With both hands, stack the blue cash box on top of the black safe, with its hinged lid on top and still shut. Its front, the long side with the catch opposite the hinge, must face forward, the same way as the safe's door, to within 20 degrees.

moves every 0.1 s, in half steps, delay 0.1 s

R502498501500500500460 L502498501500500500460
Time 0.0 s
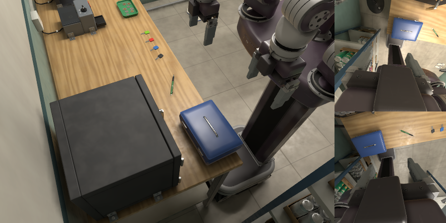C557 R529641419500600501462500592094e573538447 L560627347499600500462500592094e618537366

R499506502499500502460 L501510498499500502460
R496516502498498503460 L503526495499500502460
R494532506496498507460 L505550489500498504460
R489548507494496510460 L506574483498498508460
R486560508493496512475 L506590478495498509485
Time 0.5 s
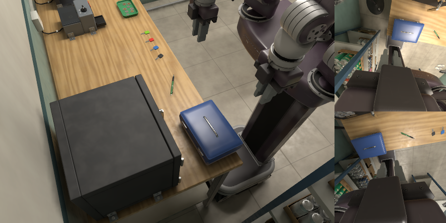C557 R528646419497600498461500592014e571539446 L560635346497600499461499592002e616537365

R485564509493496515500 L507598476495498509500
R484568511495496516500 L510600473494498510500
R484568514494496517500 L512602472494498510500
R484570518494496517500 L514600473494498510500
R485572521495496516500 L514600473494498510500
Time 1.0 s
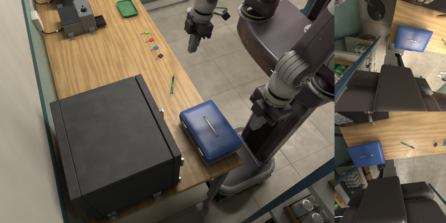C557 R524664422484598492457500590000e560544441 L562662338489599495459500591000e598541356

R485576524495498516500 L515600472492498509500
R483578527497498517500 L518598471492496509500
R485580533498500518500 L521598470492496509500
R487584537500500519500 L522598471490498508500
R493590531497498517500 L520598479494498510500
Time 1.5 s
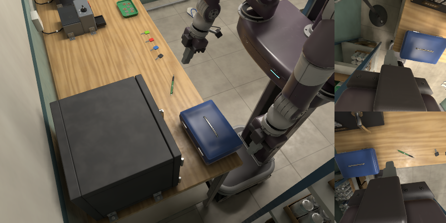C557 R519685429471595488456497590000e540559437 L566689331482598489457502590000e576560338

R499596521489496514500 L515600491499500513500
R506594501479494511500 L506594506504502516500
R513590482471492508500 L496582518511504521500
R521578470466490505500 L489566529516506524500
R526564465463488503500 L487552537518506525500
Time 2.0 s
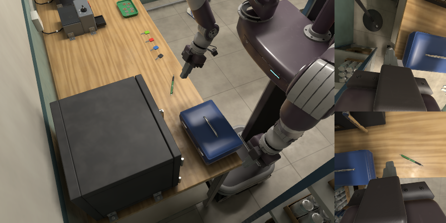C557 R520710429463589472451508587000e520590441 L567713331469595493459493591000e568591320

R525550464463488503500 L485538540518506525500
R520540463463488503500 L481528538518508525500
R516528466466490505500 L481516535516508524500
R515518472471492506500 L484508530512506522500
R510510480476494504500e529532529 L488502523511504516500
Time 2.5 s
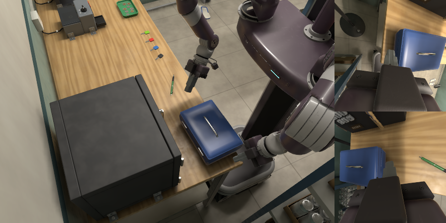C557 R525721419465574442443532576000e516615453 L562722340450586509468472591000e572609312

R506504487485496502500 L493500515507502511500
R506500494492496502500 L498498508503502507500
hold
hold
hold
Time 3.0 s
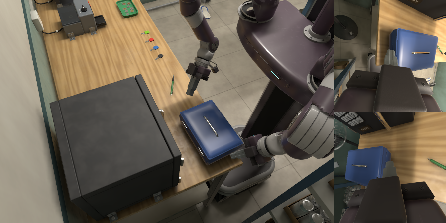C557 R526722417465567434440538570000e520620457 L561722343444582514472466590000e574614311

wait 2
Le540474546
R502498501 Le542472547
L502498501
R502498501 Le543472545
Le543472545
Le542472547
hold
R502498501
R502502501 L502502501
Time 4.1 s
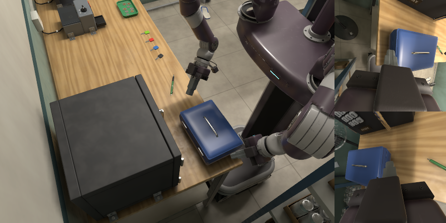C557 R526722417465567434440538570000e520620457 L561722343444582514472466590000e574614311

R504514500 L503516502
R506528501 L503532502
R508546498 L502550504
R509558494 L500560507
R513558487500502500500 L497560517
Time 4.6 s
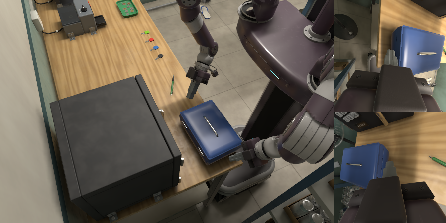C557 R527730416465567434440538570000e520626457 L561730343444582514472466590000e574621311

R514550481 L494552522
R515530479 L493532524
R513512482 L493512519
R508502491 L498502511
hold
